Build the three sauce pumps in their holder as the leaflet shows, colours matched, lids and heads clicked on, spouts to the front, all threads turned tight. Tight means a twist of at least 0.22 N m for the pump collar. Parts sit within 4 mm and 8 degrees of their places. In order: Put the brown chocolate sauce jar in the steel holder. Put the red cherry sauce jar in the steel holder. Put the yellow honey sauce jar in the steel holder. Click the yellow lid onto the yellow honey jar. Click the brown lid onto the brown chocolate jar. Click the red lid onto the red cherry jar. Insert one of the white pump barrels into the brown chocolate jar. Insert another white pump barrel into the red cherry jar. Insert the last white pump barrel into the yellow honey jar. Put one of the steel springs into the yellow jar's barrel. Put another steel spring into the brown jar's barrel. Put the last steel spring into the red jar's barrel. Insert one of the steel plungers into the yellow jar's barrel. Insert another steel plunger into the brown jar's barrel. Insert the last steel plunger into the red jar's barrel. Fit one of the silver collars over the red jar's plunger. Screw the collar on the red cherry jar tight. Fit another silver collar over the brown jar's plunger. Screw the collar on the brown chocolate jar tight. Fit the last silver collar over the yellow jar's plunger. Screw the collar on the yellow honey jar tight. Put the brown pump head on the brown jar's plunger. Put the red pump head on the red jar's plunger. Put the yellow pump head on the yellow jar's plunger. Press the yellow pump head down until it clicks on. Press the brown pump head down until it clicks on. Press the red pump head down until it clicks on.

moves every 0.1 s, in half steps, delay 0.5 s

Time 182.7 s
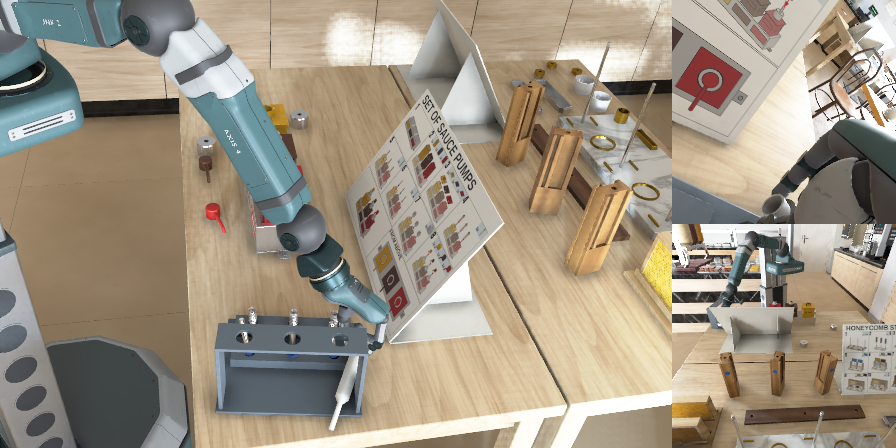C540 R528721437496599488595500470007t515531625i515563626m506543574e450602475

R500498500
R500490500m500500497
R500478503
R499464508500498500500m500500497
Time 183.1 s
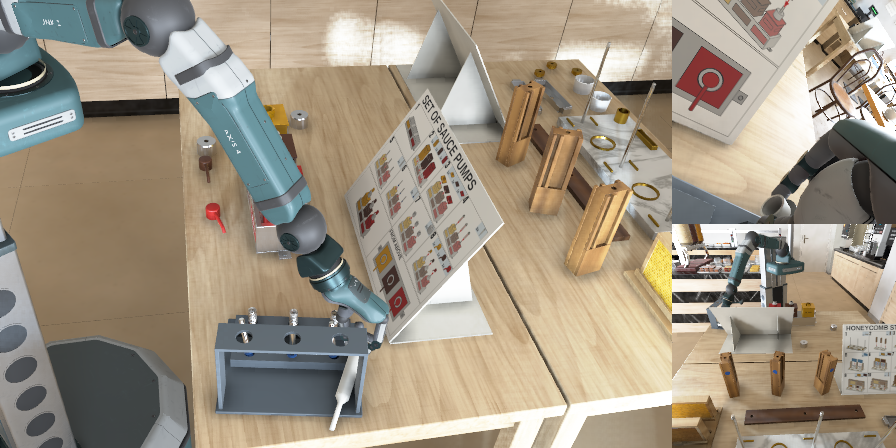C540 R528722437496599488595500470006t515531624i515561625m506544570e450602475

R500456521500496500500
R500460544500492500500m500501498
R500470568500490500500
R500480581500488500500
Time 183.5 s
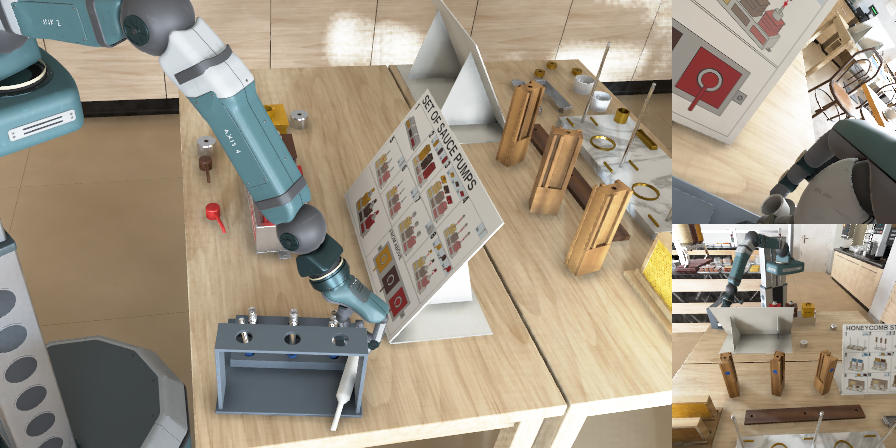C540 R528721437496599488595500470006t515531624i517561625m506544567e450602475

R499484582500486500500
R498490575500488500500t504522492m500500499
R499488561501490502500
R500474537
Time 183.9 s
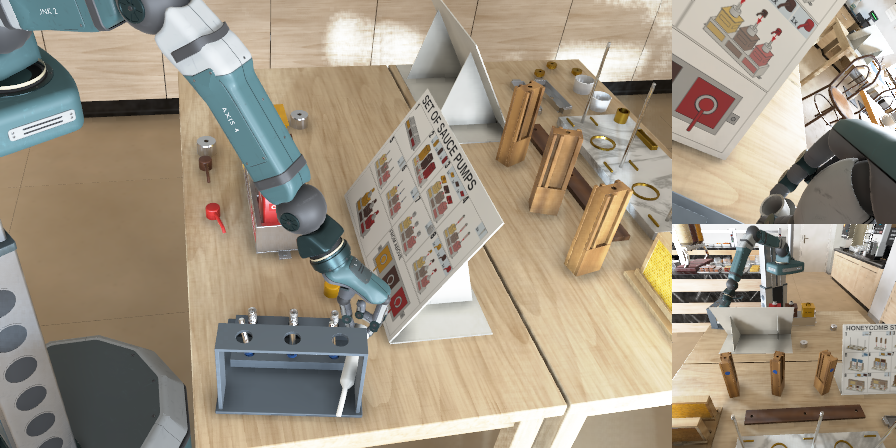C540 R528713442497599488596500472006t515531624i517561626m507544564e449594478

R500456518
R491446521500498500500
R480444538500494500500
R465446561500490500500
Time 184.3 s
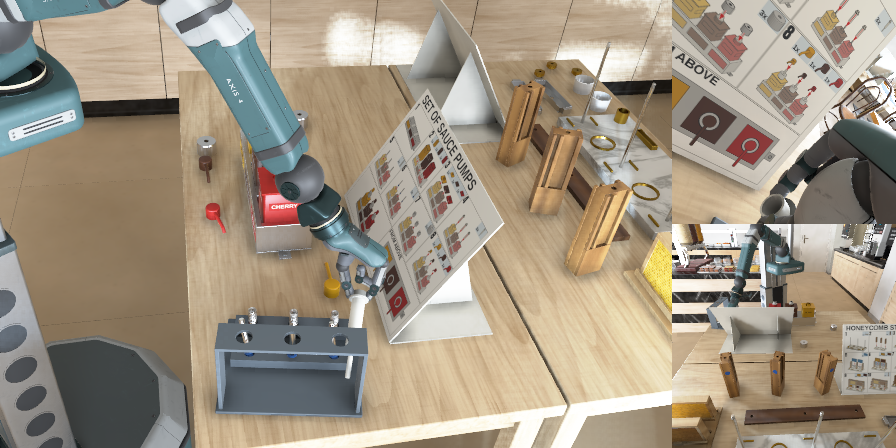C540 R528710458498599487598499481006t515532624i517561626m507545563e449588485

R455448580500488500500
R450450589500486500500
R450454592501486502500
R448458593501484502500
